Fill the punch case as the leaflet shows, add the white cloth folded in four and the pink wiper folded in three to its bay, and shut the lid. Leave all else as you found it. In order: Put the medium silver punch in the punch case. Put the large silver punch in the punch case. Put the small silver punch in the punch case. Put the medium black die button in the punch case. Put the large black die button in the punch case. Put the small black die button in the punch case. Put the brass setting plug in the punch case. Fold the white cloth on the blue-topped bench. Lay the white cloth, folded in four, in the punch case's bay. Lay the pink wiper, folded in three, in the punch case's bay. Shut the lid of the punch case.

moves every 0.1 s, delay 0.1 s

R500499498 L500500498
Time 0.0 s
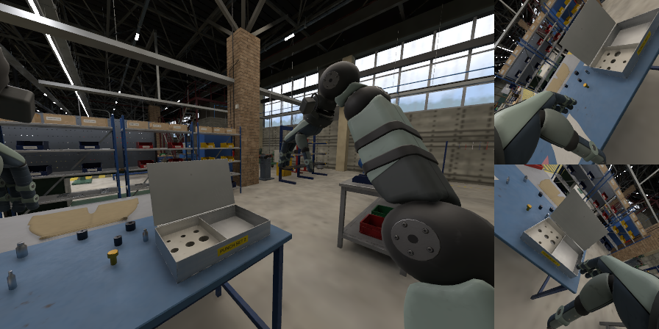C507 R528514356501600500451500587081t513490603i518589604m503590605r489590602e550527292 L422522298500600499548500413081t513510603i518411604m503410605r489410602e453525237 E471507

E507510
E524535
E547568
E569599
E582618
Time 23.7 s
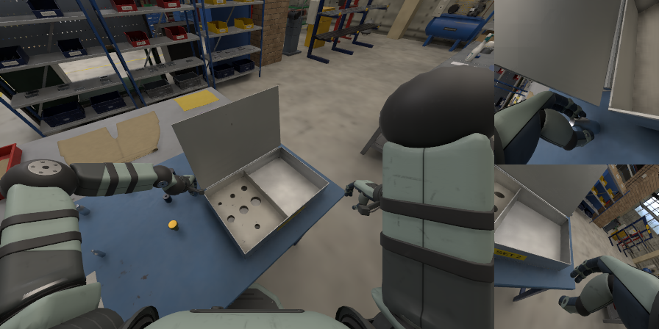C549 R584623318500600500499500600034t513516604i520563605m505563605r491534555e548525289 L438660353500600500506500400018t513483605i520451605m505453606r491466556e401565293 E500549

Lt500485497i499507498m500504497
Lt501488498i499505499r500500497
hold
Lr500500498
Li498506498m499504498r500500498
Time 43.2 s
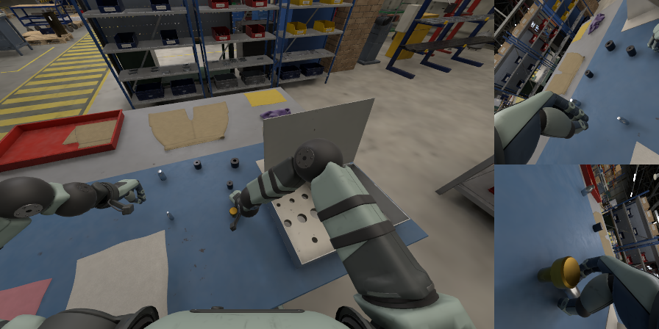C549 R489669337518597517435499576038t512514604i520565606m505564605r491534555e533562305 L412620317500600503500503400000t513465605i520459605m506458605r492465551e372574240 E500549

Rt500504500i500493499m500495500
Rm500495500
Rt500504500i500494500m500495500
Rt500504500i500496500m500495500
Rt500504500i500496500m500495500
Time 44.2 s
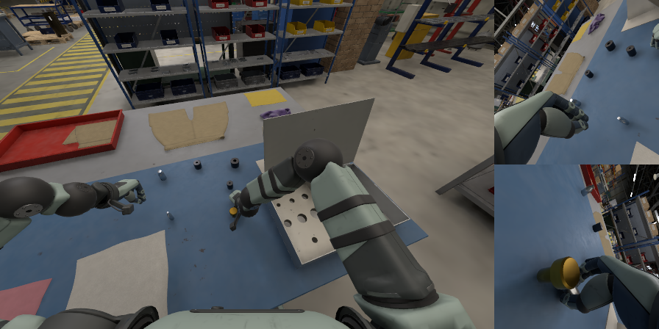C549 R488669337518597517435499576020t513520605i520552606m505553605r491534555e533562305 L412620317500600503500503400000t513465605i520459605m506458605r492465551e372574240 E500549

Rt502521494i498493497m499490496r500500497
Rt502520494i498492497
Ri499491497m499490496r500500498
Rr500500498
Rt501513496i499493498m500493497r500500498
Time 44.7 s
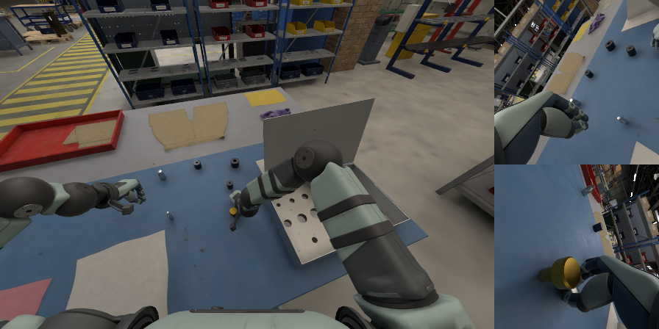C549 R488669337518597517435499576016t513523604i519552605m505552605r491534552e533562305 L412620317500600503500503400000t513465605i520459605m506458605r492465551e372574240 E500549

Rt501515496m500492497r500500498
Rt501517495i499492498m500491497r500501498
Rt501516496i499493498m500492497r500501498
Rt501515496r500501498
Rt501517495
Rt501518494i499492497m500491496r500501499
Rt501519494i499491497m500490496r500501499
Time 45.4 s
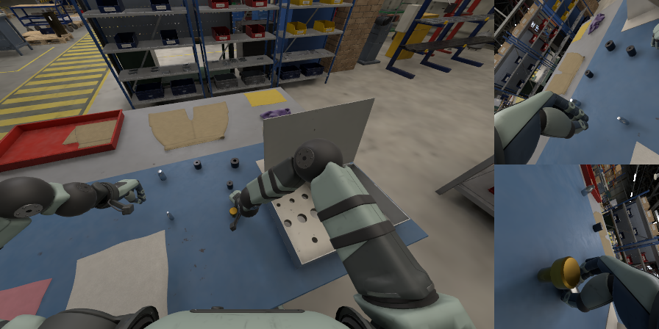C549 R488669337518597517435499576016t513523605i520552605m505552605r491535548e533562305 L412620317500600503500503400000t513465605i520459605m506458605r492465551e372574240 E500549

Rt501518494m500491496
Rt500514496i499494498m499493497
Rt501516495i499493498m499492497
Rt501518494i499492497m499491496
Rt501516496i499493498m499492497
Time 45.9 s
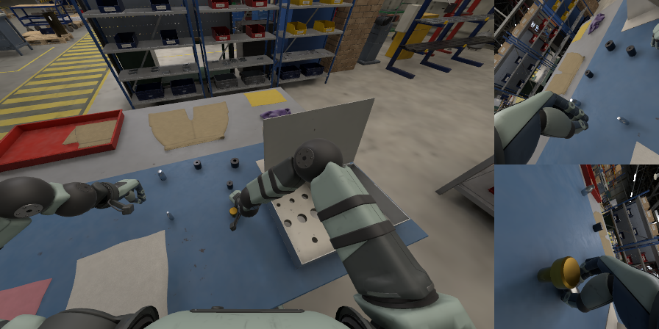C549 R489669337518597517435499576016t513523604i520552605m505552605r491536547e533562305 L412620317500600503500503400000t513465605i520459605m506458605r492465551e372574240 E500549

Rt501518494i499492497m499491496
Rt501516496i499493498m500492497
Rt501517495
Rt500514496i499494498m500493497
Rt501516495i499493498m499492497
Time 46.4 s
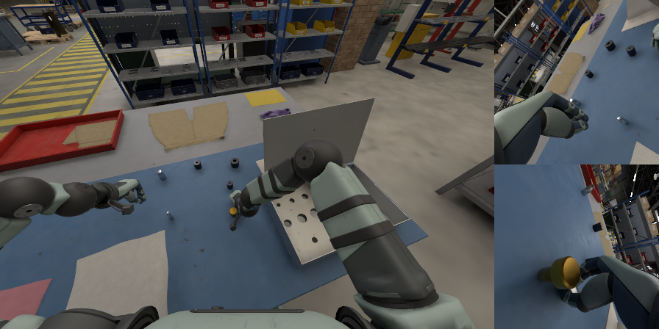C549 R489669337518597517435499576016t513523605i520551605m506552605r491536547e533562305 L412620317500600503500503400000t513465605i520459605m506458605r492465551e372574240 E500549

Rt501518494i498492497m499491496
Rt501519494m499490496
hold
Rt500514496i499494498m500493497
hold
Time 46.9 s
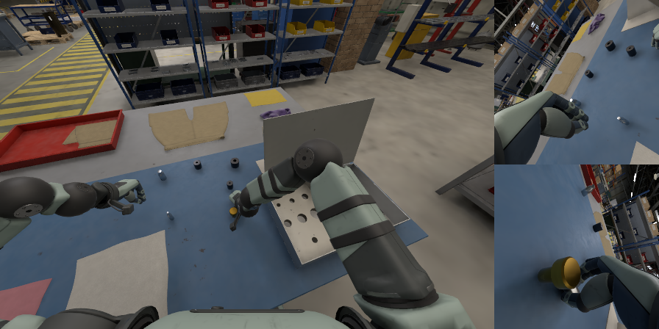C549 R488669337518597517435499576016t513523604i519552605m505552605r491536547e533562305 L412620317500600503500503400000t513465605i520459605m506458605r492465551e372574240 E500549

R503493502
R504484505t500514496
R503475506
R503471503t500515496m499492497
R502468501t500517495i499493498
